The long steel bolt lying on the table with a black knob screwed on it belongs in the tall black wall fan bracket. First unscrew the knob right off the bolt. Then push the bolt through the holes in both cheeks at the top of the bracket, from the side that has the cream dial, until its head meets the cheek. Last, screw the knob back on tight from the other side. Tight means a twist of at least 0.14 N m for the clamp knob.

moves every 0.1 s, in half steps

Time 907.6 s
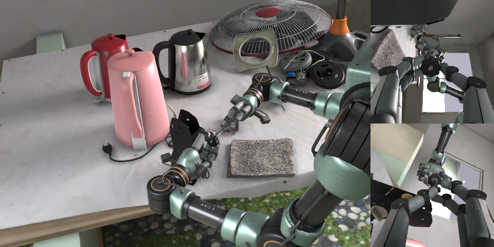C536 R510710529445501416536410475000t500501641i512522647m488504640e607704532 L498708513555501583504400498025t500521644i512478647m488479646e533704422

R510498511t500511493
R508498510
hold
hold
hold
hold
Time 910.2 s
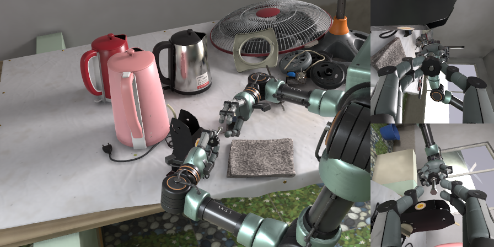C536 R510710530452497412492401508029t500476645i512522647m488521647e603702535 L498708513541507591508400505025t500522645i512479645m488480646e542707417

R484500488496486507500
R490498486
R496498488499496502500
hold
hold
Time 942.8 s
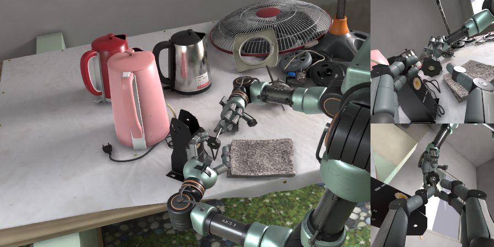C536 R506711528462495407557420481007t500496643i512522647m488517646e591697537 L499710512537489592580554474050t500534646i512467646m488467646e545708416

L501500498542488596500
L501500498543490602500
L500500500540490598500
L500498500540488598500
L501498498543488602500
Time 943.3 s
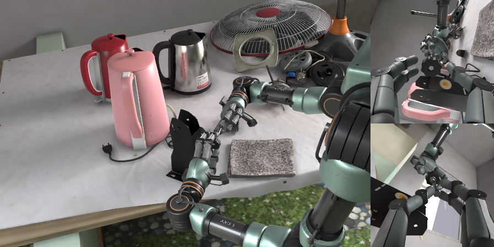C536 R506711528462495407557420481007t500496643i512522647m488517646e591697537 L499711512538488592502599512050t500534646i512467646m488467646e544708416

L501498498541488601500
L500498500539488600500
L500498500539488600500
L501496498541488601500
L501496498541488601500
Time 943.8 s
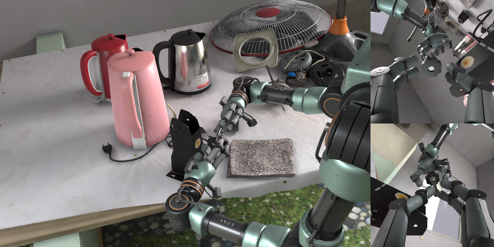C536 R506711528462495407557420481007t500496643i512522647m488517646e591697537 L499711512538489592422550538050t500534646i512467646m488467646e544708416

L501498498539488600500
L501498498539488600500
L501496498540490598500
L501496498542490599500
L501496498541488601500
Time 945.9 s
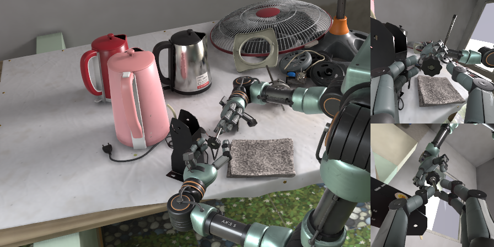C536 R506711528462495407557420481007t500496643i512522647m488517646e591697537 L499710512537489592589475461050t500534646i512467646m488467646e545708416

Lt500488500i500512500m500512500
Lt500488500
Lt500489500i500512500m500511500
Lt500492498i500505499m500505499
Lt500482493i500513496m500512496
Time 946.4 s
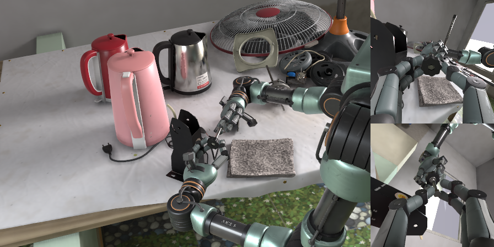C536 R506711528463495407557420481007t500496643i512522647m488517646e591697537 L499710511537489592589474461027t500523646i512477647m488479647e545708416

L503498499499500497500t500472486i500520492m500519492
L503498499493502481500t500475488
L501498498484504462500t500475489i500522492m500520493
L501496498473506437500t500474489
L501496498465510412500t500474488i500523491m500521492
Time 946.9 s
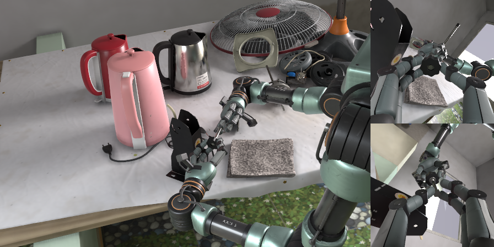C536 R506711528462495407557420481006t500496643i512522647m488517646e591697537 L499710512536490593572439465024t500520645i512478646m488480646e545708416

L501496498461512400500
L498498499459512399500
L498498499459512399500
L501498498461512400500t500475489i500522492m500520493
L501498498459512399500
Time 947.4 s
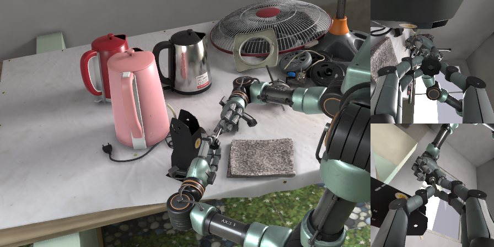C536 R506711528462495407557420481006t500496642i512522647m488518646e591697537 L499710512537490592487401494024t500520645i512478646m488480646e545708416

L501498498460512402500
L501498498460512402500
L500500500459512399500
L500500500459512399500
L501500498459512399500
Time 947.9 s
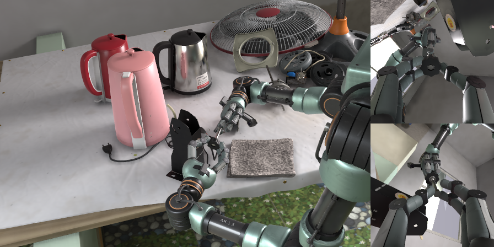C536 R506711528462495407557420481006t500496642i512522647m488518646e591697537 L499710512538490592416455529024t500520645i512478646m488480646e544708416

L501498498458512401500t500476490i500521492m500519493
L501498498459512399500
L501500498459512399500
L501500498459512399500
L501500498459512399500
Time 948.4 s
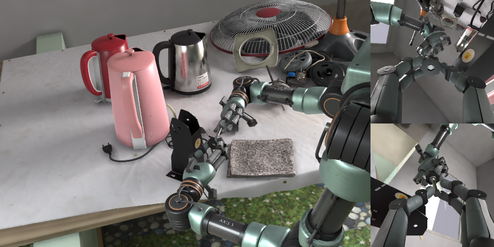C536 R506711528462495407557420481006t500496642i512522647m488518646e591697537 L498711512538489592423552538025t500521645i512478646m488480646e544708416

L502500497460512402500
L504498498460512402500
L504498498459512399500
L503498499459512399500
L501498498461512400500
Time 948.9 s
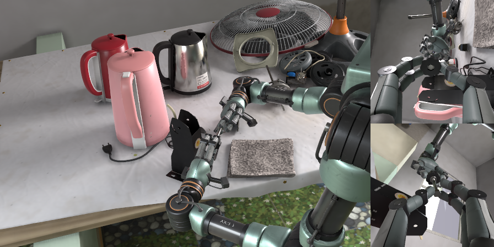C536 R506711528463495407557420481006t500496642i512522647m488518646e591697537 L499711512538489592503599511025t500521645i512478646m488480646e544708416

L502498497461512400500t500477490m500518493
L504498498460512402500
L504498498459512399500
L501498498461512400500
L501498498461512400500
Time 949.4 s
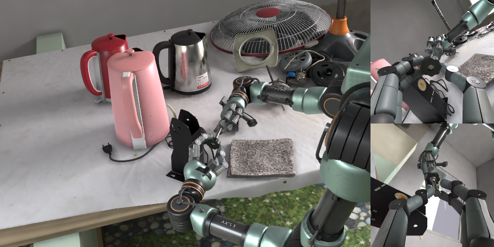C536 R506711528463495407557420481006t500496642i512522647m488518646e591697537 L499711512537488592580554475025t500521645i512478646m488480646e545708416

L501496498461512408500
L502496497474508439500
hold
hold
hold
Lt500488496i500511497m500509497
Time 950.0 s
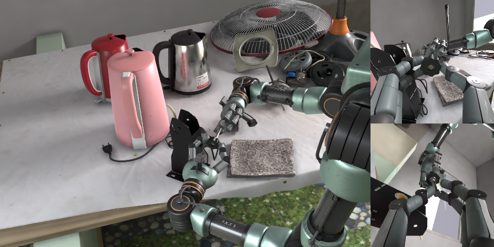C536 R506711528463495407557420481006t500496642i512522647m488518646e591697537 L499710511537489592592519465025t500521645i512478646m488480646e545708415

Lt500499500i500501500m500501500
Lt500501500i500499500m500499500
Lt500502500i500497500m500497500
Lt500503500i500496500m500496500
Lt500508500i500492500m500492500
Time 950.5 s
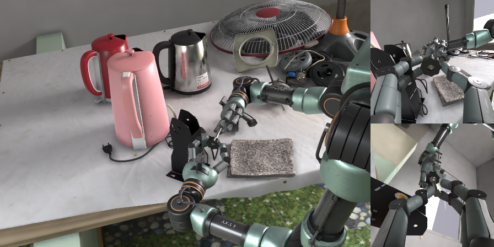C536 R506711528462495407557420481006t500496642i512522647m488518646e591697537 L499711511537489592592519465032t500525646i512474647m488476646e545708415

Lt500511500i500491500m500490500
Lt500508500i500494500m500492500
hold
hold
hold
hold
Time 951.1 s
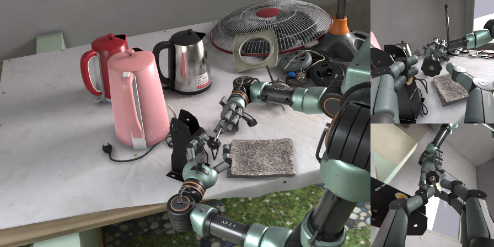C536 R506711528462495407557420481006t500496642i512522647m488518646e591697537 L499710511537489592592519465049t500534646i512467647m488467646e545708415

L503500499506498513500
L503500499515494533500
L502500501526492561500
L500500500536488586500
L500500500540488598500
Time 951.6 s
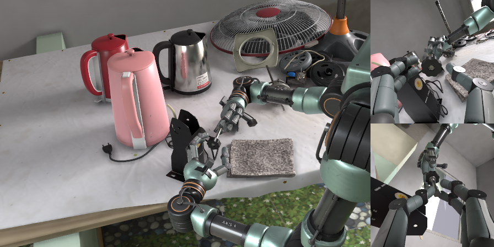C536 R506711528462495407557420481006t500496642i512522647m488518646e591697537 L499711512536488592577560478049t500534646i512467647m488467646e545708416

L501500498542488599500
L501498498542488599500
L501498498541486601500
L500498500539486600500
L500498500541486601500
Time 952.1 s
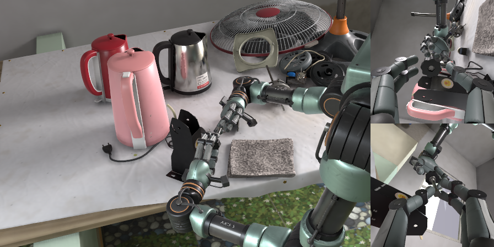C536 R506711528462495407557420481006t500496642i512522647m488518646e591697537 L499711512537487592506599512049t500534646i512467647m488467646e544708416

L501498498541486601500
L501496498541486601500
L501496498541486601500
L501496498539486600500
L501498498539486600500
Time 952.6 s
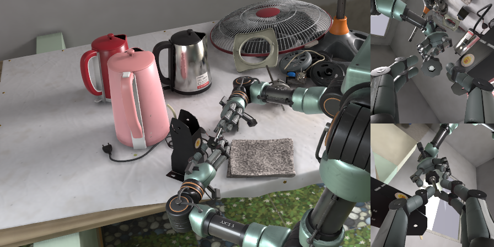C536 R506711528462495407557420481006t500496642i512522647m488518646e591697537 L499711512537488592420545539049t500534646i512467647m488467646e544708416

L501498498540486602500
L501498498539486600500
L501498498539488600500
L501498498541488601500
L501496498541486601500
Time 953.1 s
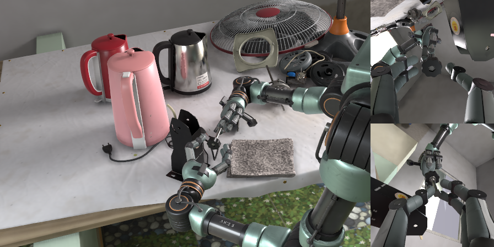C536 R506711528462495407557420481006t500496642i512522647m488518646e591697537 L499711512538488592419448527049t500534646i512467647m488467646e544708416

L503496499541486601500
L503498499541486601500
L503498499540486598500
L504498498541486601500
L502498497539486600500
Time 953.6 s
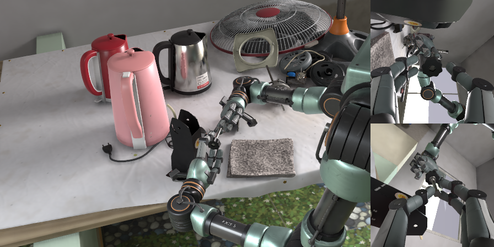C536 R506711528462495407557420481006t500496642i512522647m488518646e591697537 L499710512536488592494401490049t500534646i512467647m488467646e545708416

L501498498541486601500
L501498498541486601500
L503498499541488601500
L503500499540488602500
L503498499538488594500
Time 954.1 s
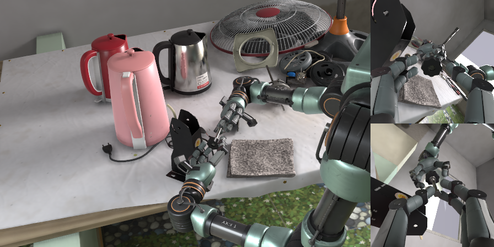C536 R506711528462495407557420481006t500496642i512522647m488518646e591697537 L499711511537488592576447463049t500534646i512467647m488467646e545708416

L501498498525492558500
L501498498510496522500
L501498498
hold
Lt500496500i500504500m500504500
Lt500488500i500512500m500512500
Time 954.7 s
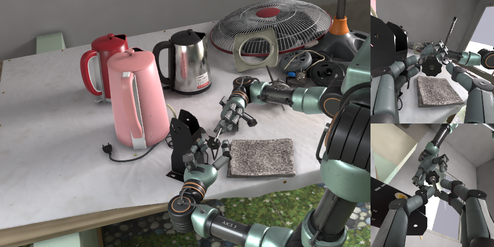C536 R506711528462495407557420481006t500496642i512522647m488518646e591697537 L499711511536487592588472462048t500533646i512468647m488467646e545708416

Lt500488500i500512500
Lt500488500i500512500m500512500
Lt500494500i500506500m500505500
Lt500494498i500505498m500503499
Lt500483493i500513495m500511496
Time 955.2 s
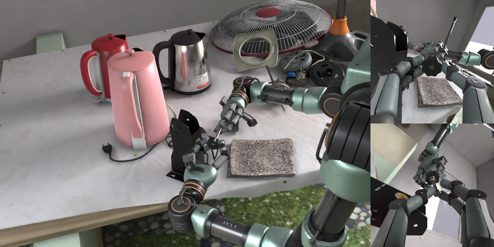C536 R506711528462495407557420481006t500496642i512522647m488518646e591697537 L499711511536487592588472462028t500523646i512478648m488478647e545708415

Lt500472486i500521491m500520492
Lt500470485i500524490m500523491
Lt500470485i500525490m500523491
Lt500471486
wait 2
Rt500483502m500503500
Rt500484501m500504500
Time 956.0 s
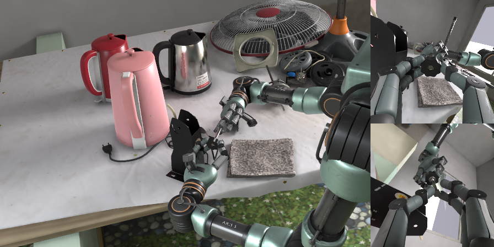C536 R506711528463495407557420481008t500495643i512522647m488518646e591697537 L499711512536487592588472462024t500520645i512478647m488479646e545708416

Rt500486500m500506500
Rt500485500m500506500
Rt500494501m500501500
Rt500498502m500498500
Rt500503502m500497500
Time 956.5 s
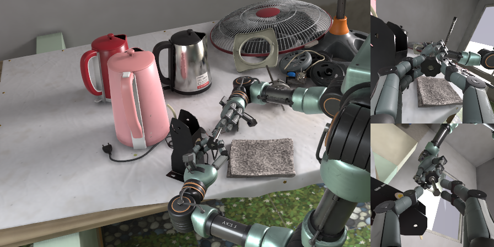C536 R506711528462495407557420481029t500476644i512522647m488522646e591697537 L499711511536487592588472462024t500520645i512478647m488479646e545708415

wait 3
Rm500499501
hold
hold
R503496499504502498500
R504494500509502494500
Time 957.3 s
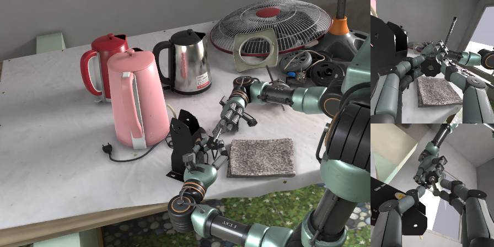C536 R506711528462496408557420480025t500479645i512522647m488520647e591698537 L499711511536487592588472462024t500520645i512478647m488479646e545708416

R507494500514502490500
R509494501516502486500
R508494503512502489500
R506494501510500492500
hold
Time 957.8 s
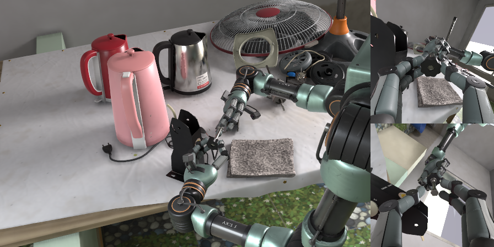C536 R507710529461511409548418470025t500479645i512522647m488520647e595699537 L499711511536487592588472462024t500520645i512478647m488479646e545708416

hold
hold
Rt500520495m500483495
Rm500480492
Rm500481492 Lt500472486m500524490
